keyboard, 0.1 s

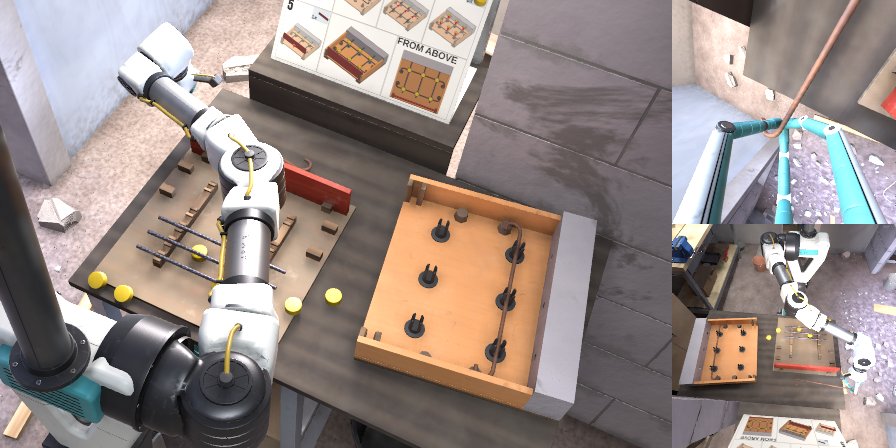R -260 1220 1165, -4 91 41, -57 32 -76, 0, tips 0 -9 199, 3 1 200, -5 4 199. Base. Camera 1243, 5 82 57, 100 -6 0

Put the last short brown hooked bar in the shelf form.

> d3 f1 s2 k1
